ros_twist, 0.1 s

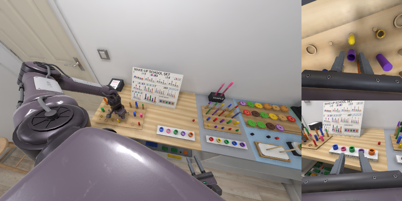R 303 -102 143, 71 67 -22, 69 -73 0, 33. L 310 457 37, -1 -1 -100, -3 100 -1, 34. Base. Head 34 53. Camera 116 43 769, 50 33 -80, 55 -83 0

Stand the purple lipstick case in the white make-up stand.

right_twist: {linear: {x: 0.000, y: 0.000, z: 0.000}, angular: {x: 0.00, y: 0.00, z: 0.00}}
right_gripper: {position: 0.033}
left_twist: {linear: {x: -0.003, y: -0.001, z: -0.001}, angular: {x: 0.00, y: 0.00, z: 0.00}}
left_gripper: {position: 0.000}
cmd_vel: {linear: {x: 0.000, y: 0.000}, angular: {z: 0.00}}
head: {pan: 0.00, tilt: 0.00}
